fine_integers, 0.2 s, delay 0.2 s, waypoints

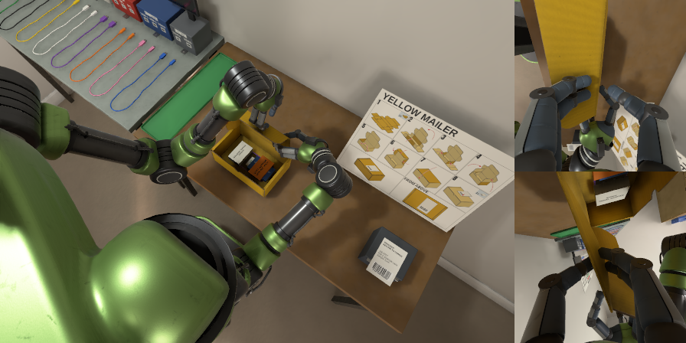R 507 -85 970, -6 93 -37, -99 0 17, 4, tips 0 -12 142, 12 5 145, -12 12 145. L 509 -38 1045, 4 0 -100, 100 -2 4, 23, tips 0 19 142, 12 -21 144, -12 -20 144. Base. Camera 135 -301 1757, 29 24 -93, 61 -79 -2
50665,-8527,96975,-14265,16059,11523,376,0,-1214,14219,1152,501,14523,-1151,1243,14480,50871,-3764,104550,22247,21779,375,2275,0,1936,14227,1151,-2059,14395,-1152,-2038,14421,0,0,0

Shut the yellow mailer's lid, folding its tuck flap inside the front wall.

51028,-8508,96730,-14233,16130,11522,0,0,221,13522,1151,-967,13825,-1151,-76,13977,53279,-3824,107002,22944,22453,-1177,4423,0,2983,14538,1152,-3090,14724,-1152,-3185,14750,2,-4,1
